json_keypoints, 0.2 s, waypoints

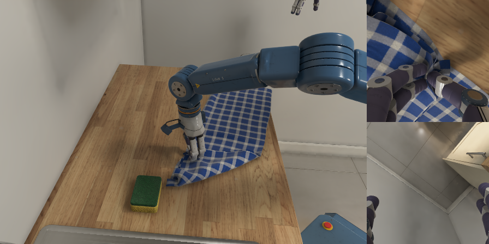R 693 -256 228, -2 7 -100, 5 100 7, 126, tips 0 -75 146, 12 74 147, -12 74 147. L 481 569 21, -7 -8 -99, 95 -32 -4, 0, tips 0 8 146, 12 -9 147, -12 -7 148. Camera -14 1048 646, 60 -53 -60, -65 -76 2
{"right": {"points": [695.5, -265.0, 347.3, 689.5, -329.1, 222.4, 696.2, -183.5, 232.8], "thumb": [0.0, -74.9, 145.6], "index": [11.5, 73.8, 146.7], "middle": [-11.5, 73.8, 146.7]}, "left": {"points": [490.2, 578.7, 140.3, 490.9, 565.5, 20.6, 471.9, 571.8, 21.4], "thumb": [0.0, 7.9, 146.5], "index": [11.5, -9.0, 146.8], "middle": [-11.5, -7.1, 147.6]}}

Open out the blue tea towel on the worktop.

{"right": {"points": [696.5, -264.3, 347.2, 690.4, -328.6, 222.4, 697.1, -183.0, 232.7], "index": [11.5, 73.6, 146.8], "middle": [-11.5, 73.6, 146.8]}, "left": {"points": [488.8, 579.6, 144.0, 489.4, 566.3, 24.3, 470.4, 572.6, 25.2], "thumb": [0.0, -4.2, 140.9], "index": [11.5, -0.4, 143.4], "middle": [-11.5, 3.0, 143.0]}}
